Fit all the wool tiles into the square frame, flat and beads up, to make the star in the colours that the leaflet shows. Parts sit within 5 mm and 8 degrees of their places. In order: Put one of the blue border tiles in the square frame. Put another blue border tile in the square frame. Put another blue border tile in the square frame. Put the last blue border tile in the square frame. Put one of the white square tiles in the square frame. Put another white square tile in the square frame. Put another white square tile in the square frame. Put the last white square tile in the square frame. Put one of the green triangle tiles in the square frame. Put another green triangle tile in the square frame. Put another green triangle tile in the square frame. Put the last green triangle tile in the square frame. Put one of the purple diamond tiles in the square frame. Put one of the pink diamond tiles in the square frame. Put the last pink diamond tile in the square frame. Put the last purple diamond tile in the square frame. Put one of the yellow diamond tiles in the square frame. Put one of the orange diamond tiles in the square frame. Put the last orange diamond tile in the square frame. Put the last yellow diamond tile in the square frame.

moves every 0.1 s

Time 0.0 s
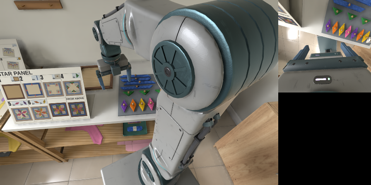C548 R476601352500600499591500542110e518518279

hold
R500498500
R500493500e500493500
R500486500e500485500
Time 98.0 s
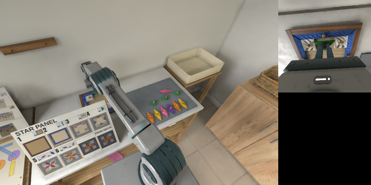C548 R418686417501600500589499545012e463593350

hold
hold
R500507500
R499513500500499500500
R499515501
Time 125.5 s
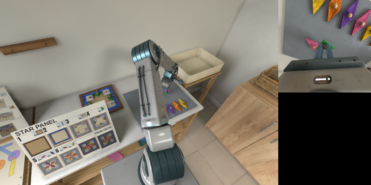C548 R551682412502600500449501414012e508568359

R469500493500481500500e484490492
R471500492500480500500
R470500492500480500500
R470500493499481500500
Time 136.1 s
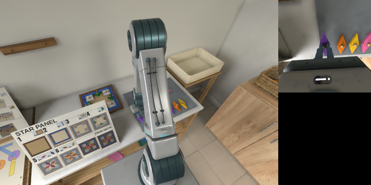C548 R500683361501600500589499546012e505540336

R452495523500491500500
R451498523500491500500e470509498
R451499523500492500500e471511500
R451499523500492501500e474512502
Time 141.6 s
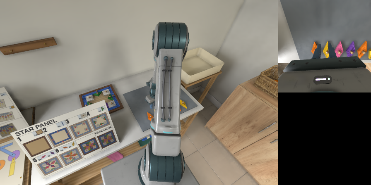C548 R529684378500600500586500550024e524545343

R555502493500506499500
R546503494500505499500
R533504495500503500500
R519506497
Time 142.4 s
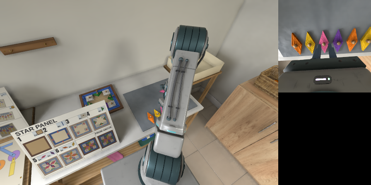C548 R547688375500600500589500545024e538547343

hold
hold
R499506499500501500500
R498511499500502500500
R499513499
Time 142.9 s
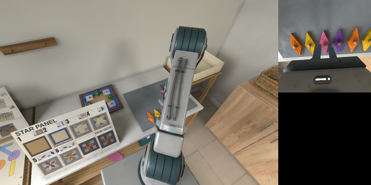C548 R547690375500600500590500544024e538549344

R500511500
hold
R500502500
hold
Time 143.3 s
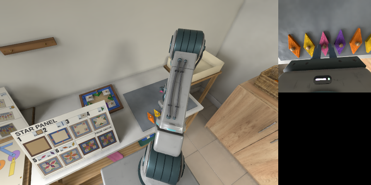C548 R547693375500600500590500544024e539551346

hold
R500500500500500500477
hold
hold
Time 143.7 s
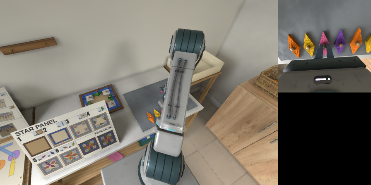C548 R547693375500600500590500544012e539551346

hold
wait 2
R500493500
R497485500500501500500
R486478502500503500500
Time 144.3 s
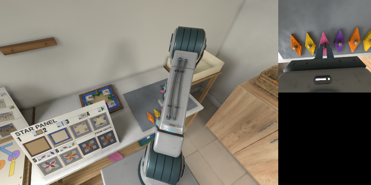C548 R546689375500600500590500543012e538549344

R473477503500505500500
R460482505500509500500
R451489505499512500500
R446495506499514500500
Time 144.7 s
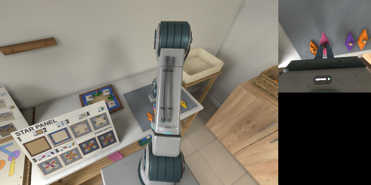C548 R528682377501600500596500529012e525544341

R445498507500515500500
R445500506500514500500
R445500506500514500500
R445500506500514501500
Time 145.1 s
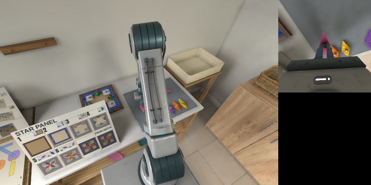C548 R505682380501600500600499508012e506544341

R445500506500514501500
R446500506500515500500
R445500506500515500500
R445500506500514500500e458511490
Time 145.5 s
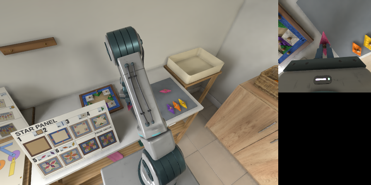C548 R482682383501600499599499486012e489547338

R446500506500514500500e459513489
R446500507501514501500
R446500506501514501500
R446500506500514500500
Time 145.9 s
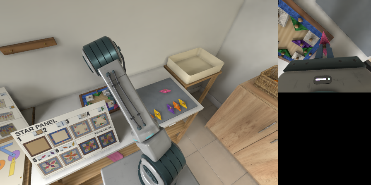C548 R459682385501600500594499466012e473553333

R446500506500515500500
R446501506500515500500
R446501506500514501500
R446502507500514500500
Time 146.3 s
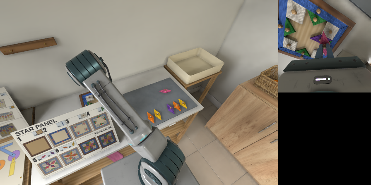C548 R436682388501600499585499447012e460562329

R448503506500514500500
R456505505500511501500
R468506504501507501500
R483507503
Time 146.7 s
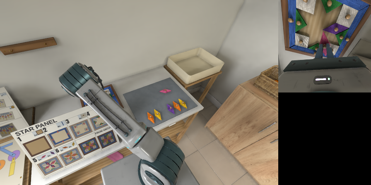C548 R419685390501600500576499435012e451572327

R494508501500501500500
R499506500
hold
hold
hold
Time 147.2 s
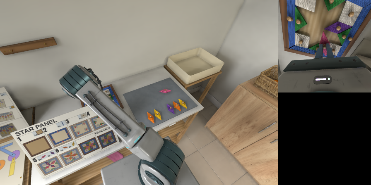C548 R418687390501600500576499435012e450575328

hold
R500505500
R499510500
R499512500
R499511500
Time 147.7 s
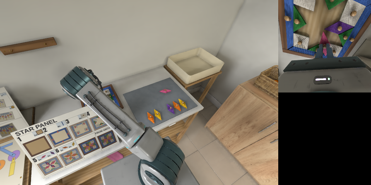C548 R418690390501600500576499435012e449577329

R500508500
R499506499
R499504499
R500504499
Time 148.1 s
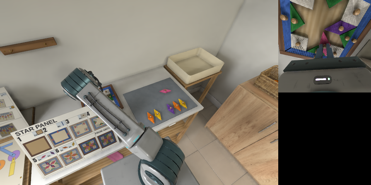C548 R418693390501600500576499435012e449579329

hold
hold
hold
R500500500500501500512
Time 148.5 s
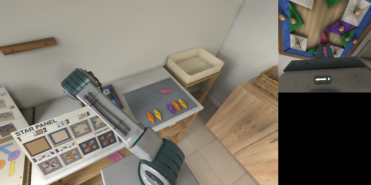C548 R418693390501600500576499435012e449579329

hold
hold
hold
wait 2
R500492500
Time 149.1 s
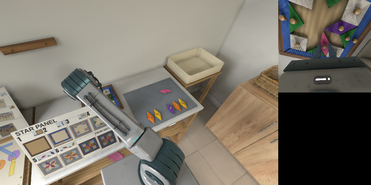C548 R418693390501600500576499435024e448579329

R503484501
R516480504500502500500
R531482508500504500500
R544487512500506500500
